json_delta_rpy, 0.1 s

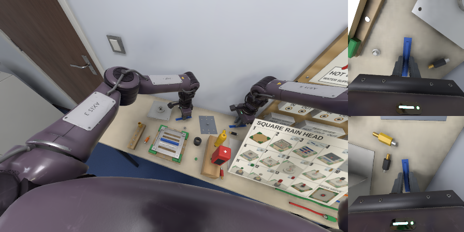R 556 -305 40, -1 0 -100, 97 25 -1, 14. L 567 18 18, 0 0 -100, 93 37 0, 14. Base. Camera 130 10 634, 58 9 -81, 16 -99 0

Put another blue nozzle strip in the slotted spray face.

{"left": {"rotation": {"roll": 0.0, "pitch": 0.0, "yaw": 0.2}}}
